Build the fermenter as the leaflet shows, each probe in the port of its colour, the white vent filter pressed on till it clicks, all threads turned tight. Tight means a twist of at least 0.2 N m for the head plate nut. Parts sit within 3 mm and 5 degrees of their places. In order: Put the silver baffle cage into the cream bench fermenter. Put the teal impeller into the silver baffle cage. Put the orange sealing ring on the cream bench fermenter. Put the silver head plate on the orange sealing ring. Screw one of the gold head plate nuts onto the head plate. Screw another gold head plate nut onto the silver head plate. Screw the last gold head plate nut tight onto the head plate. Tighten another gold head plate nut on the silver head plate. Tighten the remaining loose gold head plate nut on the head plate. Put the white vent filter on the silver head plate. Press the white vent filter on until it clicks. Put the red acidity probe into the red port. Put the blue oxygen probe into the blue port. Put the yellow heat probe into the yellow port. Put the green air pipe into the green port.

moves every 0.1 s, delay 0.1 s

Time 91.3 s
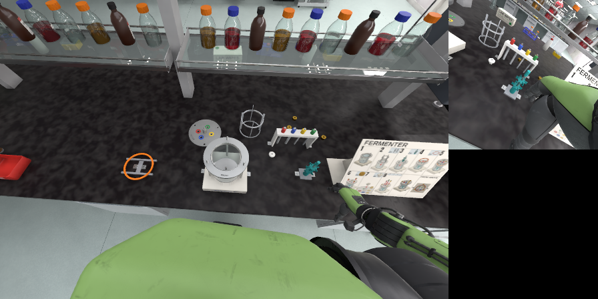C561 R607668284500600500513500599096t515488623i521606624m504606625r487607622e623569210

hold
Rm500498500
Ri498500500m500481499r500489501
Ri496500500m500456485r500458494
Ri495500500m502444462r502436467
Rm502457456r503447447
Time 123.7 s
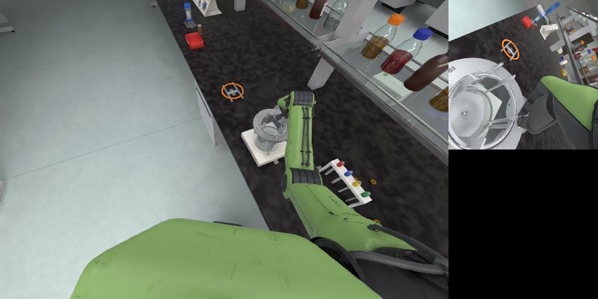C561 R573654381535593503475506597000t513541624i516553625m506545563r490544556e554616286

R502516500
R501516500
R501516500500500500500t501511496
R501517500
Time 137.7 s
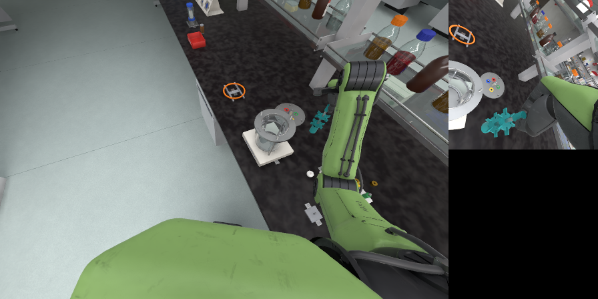C561 R594611355528596493524500597000t515536624i516557625m507545563r490542556e575613281

B499500559
R497501505 B500500569
R498500502 B501500572
B500500569
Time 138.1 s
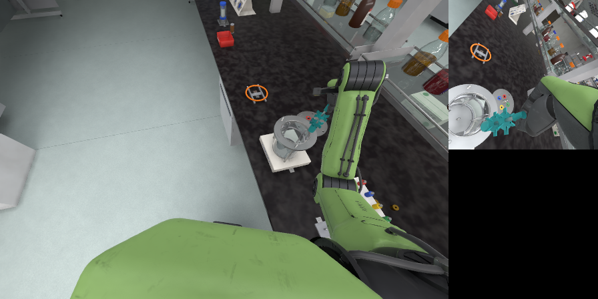C561 R594611355528596493524500597000t515536624i516557625m507545563r490542556e576613278

B500500560
B500500547
R501500500 B500500530
R501500500 B500500513
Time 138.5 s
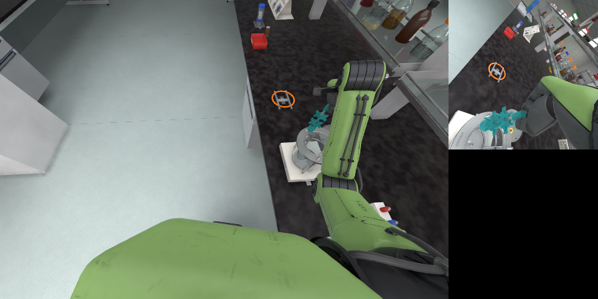C561 R594611355528596493524500597000t516541623i517551623m507545563r490542556e576613281

R502500498r500501500
R501500498t499499501i499503502m500499512r500498510
Rt499500501i499502502
Ri500500502
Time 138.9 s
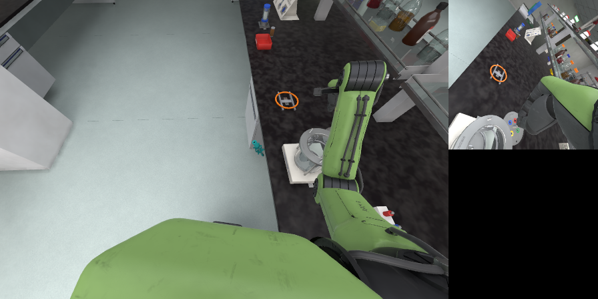C561 R595611355528596493524500597000t515540623i517553625m507543568r490541561e575613281

Rt500503501i500497500
Rt501501500
Rt501508498i501491497m500500498r500500499
Rt502514495i503486495m500500497r500500497
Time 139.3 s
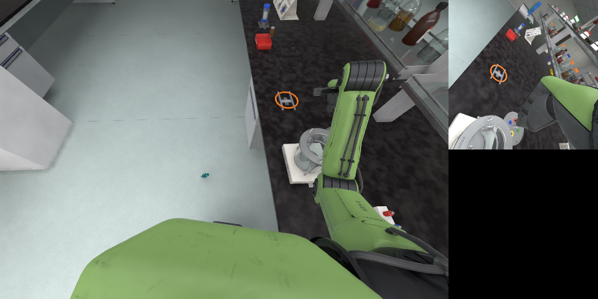C561 R595611355528596493524500597000t515540625i516553626m507544575r490540566e575613281

Rt502515494i503484494m500500497
Rm500500497r500500497
Ri501486494m500500497r500500497
Rt501513495m500500497
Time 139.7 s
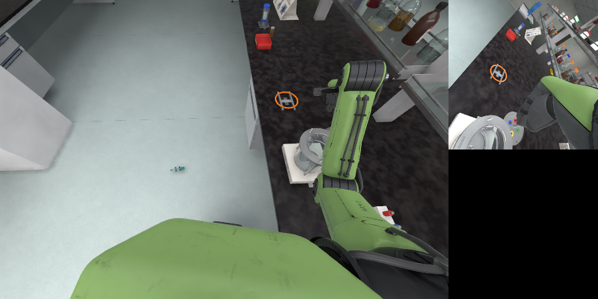C561 R595611355528596493524500597000t515542624i519551626m507544571r490540563e575613281

Rt501512495i500487494m500500497r500500497
Rm500500497r500501497
Rt501512494i501488494m500500497
Rt501511495i501488495m500500497r500501497
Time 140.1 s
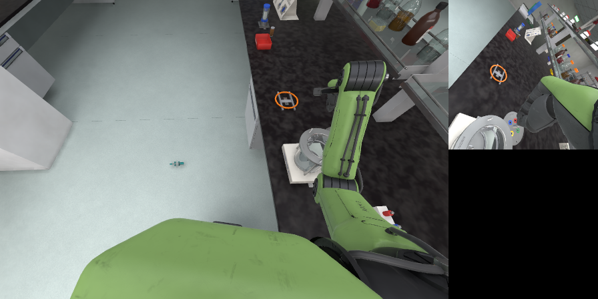C561 R595611355528596493524500597000t515542624i518551625m507544567r490541559e575613281

Rt501511495i501489495m500500497r500501498
Rt501510495
Rm500501498r500501499
Ri499490496r500501499
Rt500509495i499491496r500501499
Rt499501499i497499500m500501498r500501498 B500500501
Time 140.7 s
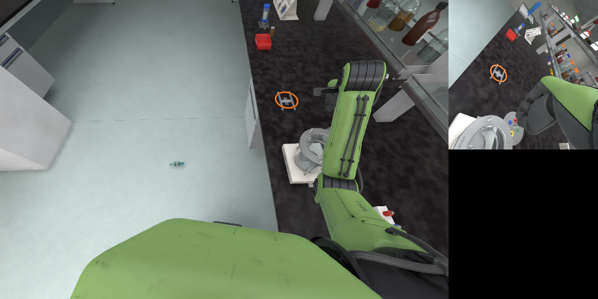C561 R595611355528596493524500597000t515542622i522550625m507545563r490543556e575613281

Rt499499500i497501500m500500501r500500501 B502500505
Rt500499500m500499503r500499503 B504500512
Rt500493501i499504501m499498512r500497511 B506500520
Rt500495501 B508500526
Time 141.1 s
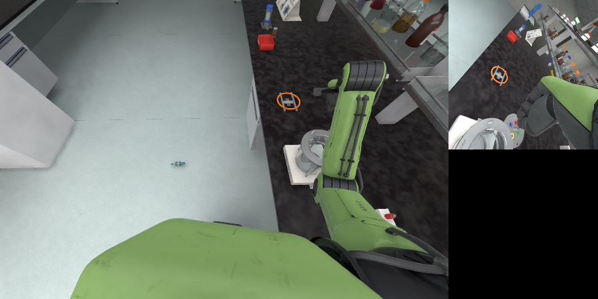C561 R595611355528596493524500597000t514540622i519552625m507544564r490542557e575613281

R499500502i499502501 B511500532
R499500501t500498501i499499500 B513500538
R499500501t501500501 B514501545
Ri500497499 B516501550
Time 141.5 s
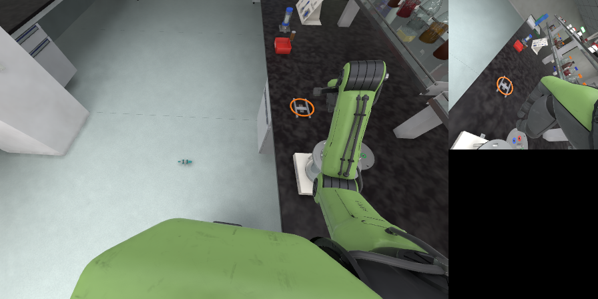C561 R594611356528596493524500597000t514535623i518555627m506543574r490540566e576613280

Rt501500499i500495498 B518501555
Rt501506497i501490496m501500498r500500498 B520501559
R499500501t502511496i502486495m501500497r500500497 B522501565
Rt502511496i502488495 B523501570
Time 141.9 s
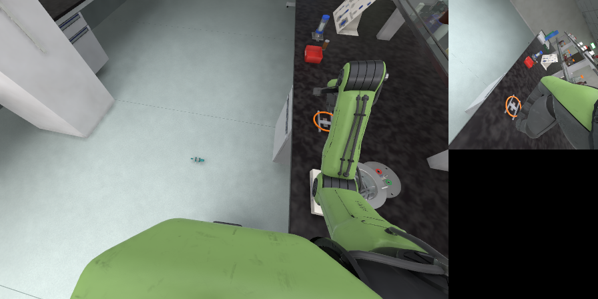C561 R594611356528596493524500597000t515537623i518548624m506543573r490540565e576613279

Rt501502500i500497499m500500497r500500497 B524502575
Rt500500501i498500500m500500497r500500497 B525502578
Rm500500497 B527502580
Rt500501500i499499500m500500497r500501498 B528502582
